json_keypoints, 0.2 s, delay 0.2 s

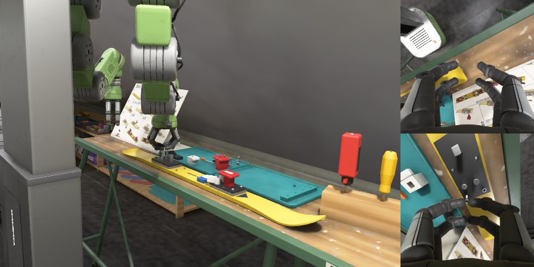R 401 210 912, 6 12 -99, -92 38 -1, 3, tips 18 -10 130, 18 9 131, -18 7 130, -18 -7 130. L 327 465 988, 0 0 -100, 49 87 0, 35, tips 18 26 146, 18 -25 146, -18 -26 146, -18 25 146. Base. Camera -359 -856 1249, 65 73 -20, 75 -66 4
{"right": {"points": [393.9, 195.6, 1031.4, 411.9, 205.2, 912.5, 390.5, 214.1, 912.3], "thumb": [18.1, -9.8, 130.4], "index": [18.4, 9.5, 130.7], "middle": [-18.4, 7.4, 130.4], "ring": [-18.4, -7.4, 130.4]}, "left": {"points": [326.8, 464.6, 1107.6, 340.3, 488.9, 987.7, 313.3, 441.2, 987.5], "thumb": [18.1, 25.7, 146.4], "index": [18.4, -25.2, 146.5], "middle": [-18.4, -25.5, 146.1], "ring": [-18.4, 25.4, 146.3]}, "base": [0.0, 0.0, 0.000]}

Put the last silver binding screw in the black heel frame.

{"right": {"points": [394.4, 195.3, 1025.9, 410.7, 206.5, 907.1, 391.6, 214.4, 907.0], "thumb": [18.1, -8.7, 129.9], "index": [18.4, 7.8, 130.0], "middle": [-18.4, 7.2, 129.9], "ring": [-18.4, -7.2, 130.0]}, "left": {"points": [326.8, 464.3, 1107.7, 340.4, 488.9, 987.8, 313.2, 440.9, 987.6], "thumb": [18.1, 25.8, 146.1], "index": [18.4, -25.4, 146.8], "middle": [-18.4, -25.6, 146.0], "ring": [-18.4, 24.9, 146.4]}, "base": [-0.2, 0.0, 0.000]}
